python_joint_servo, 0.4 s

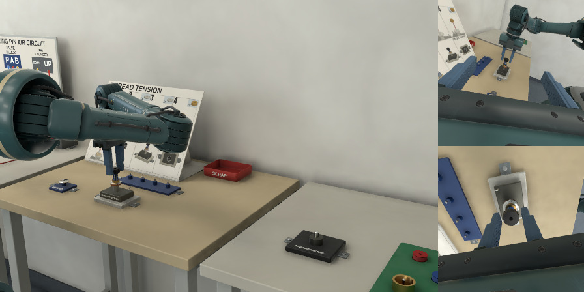R joints 70 41 -72 107 -103 100 162, 435 -165 98, -2 -1 -100, -99 17 1, 34. L joints 29 36 -8 94 -57 84 -59, 456 165 242, -3 -100 -7, -100 2 6, 110. Torso joints 418. Base. Camera -757 -913 574, 90 33 -29, 34 -94 -1
right.servo_j([1.223, 0.712, -1.254, 1.863, -1.791, 1.743, 2.833])
right.gripper.move(0.034)
left.servo_j([0.510, 0.630, -0.146, 1.645, -0.994, 1.467, -1.022])
left.gripper.move(0.110)
torso.move(0.418)
base.move(0.000, 0.000, 0.000)

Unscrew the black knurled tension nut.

right.servo_j([1.223, 0.712, -1.255, 1.862, -1.792, 1.742, 2.833])
right.gripper.move(0.000)
